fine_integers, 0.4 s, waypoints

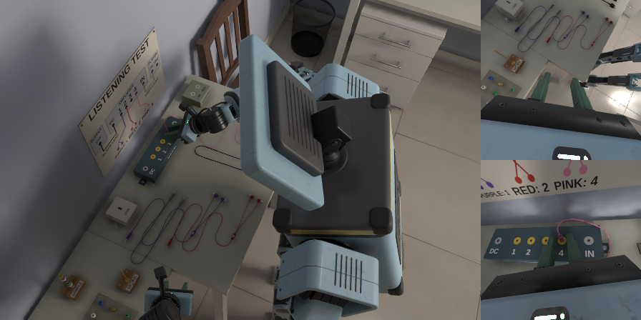R 567 -312 56, 80 -5 -60, -5 -100 1, 22. L 400 257 196, 5 -58 -81, -100 -9 0, 40. Base. Camera 211 553 1400, 6 -51 -86, -99 -16 2
56664,-31200,5611,27800,-633,13940,2157,39994,25683,19642,19513,-17930,6332,4010,0,0,0

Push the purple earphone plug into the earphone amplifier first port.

53486,-31130,8150,27786,-627,13930,2157,39990,25680,19631,19513,-17930,6331,4010,-65,-37,-2
